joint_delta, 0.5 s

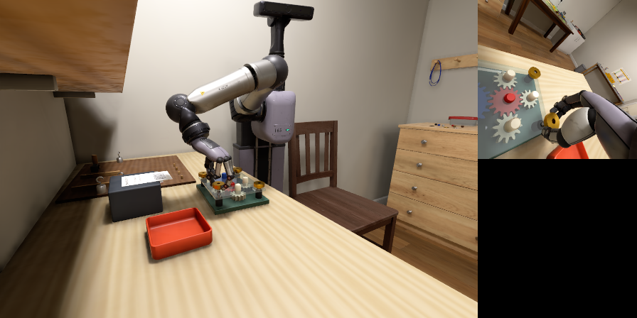R joints 115 -5 -67 98 -84 90 51, 454 -360 852, 0 0 -100, 77 64 0, 23, tips 13 21 104, 20 57 105, 5 57 105, -8 37 47. Torso joints 645. Base. Camera 945 -478 1043, -92 32 -25, 33 95 0

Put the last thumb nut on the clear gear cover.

R497497504508504497493485t501511497i499496499m500494498r500500500
